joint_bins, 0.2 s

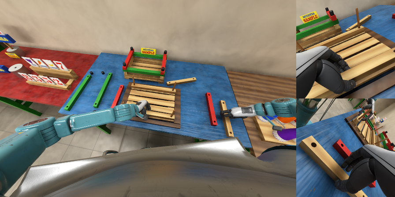R joints 82 88 -131 78 163 -45 -138, 281 -526 31, 15 -5 -99, 30 95 0, 34, tips 15 23 124, 21 72 125, 4 72 125. L joints 47 26 -86 108 -163 55 -97, 364 -41 46, -16 -37 -91, -96 29 5, 23, tips 15 -26 124, 21 -64 125, 4 -64 125. Torso joints 368. Base. Camera 117 -9 609, 53 -7 -85, -13 -99 0

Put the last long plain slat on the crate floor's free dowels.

92 123 158 122 136 129 121 91 128 129 128 128 127 128 128 128 129 128 128 128 128 128 128 128 65 128 130 128 128 127 128 128 127 128 128 128 128 128
